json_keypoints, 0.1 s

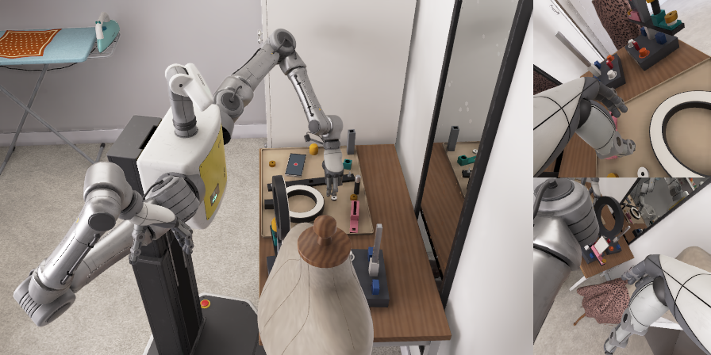R 129 -426 571, -3 -23 -97, 76 63 -17, 104, tips 9 -10 133, 25 112 135, 7 113 135, -11 113 131. L 429 355 123, -3 -1 -100, -35 94 0, 50, tips 13 -18 134, 26 -84 136, 7 -84 136, -11 -43 71. Base. Camera 588 -1190 1515, -19 73 -65, 98 22 -4
{"right": {"points": [133.4, -399.1, 687.5, 82.5, -465.3, 581.4, 176.0, -387.1, 560.0], "thumb": [8.8, -10.0, 133.0], "index": [24.9, 112.3, 134.9], "middle": [6.5, 112.7, 135.3], "ring": [-11.4, 113.1, 131.3]}, "left": {"points": [432.1, 356.3, 243.3, 416.7, 387.4, 123.2, 441.4, 321.9, 123.5], "thumb": [13.1, -17.6, 134.3], "index": [25.6, -84.0, 135.8], "middle": [7.3, -83.8, 135.5], "ring": [-11.0, -43.2, 71.2]}, "base": [0.0, 0.0, 0.000]}

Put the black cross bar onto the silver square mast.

{"right": {"points": [133.5, -399.2, 687.6, 82.6, -465.3, 581.4, 176.1, -387.1, 560.0], "thumb": [8.8, -9.9, 133.1], "index": [24.9, 112.2, 134.9], "middle": [6.5, 112.7, 135.4], "ring": [-11.4, 113.0, 131.4]}, "left": {"points": [412.2, 406.8, 234.2, 396.4, 438.2, 114.2, 420.9, 372.6, 114.3], "thumb": [13.1, -17.4, 134.3], "ring": [-11.0, -43.4, 70.6]}, "base": [0.0, 0.1, 0.000]}
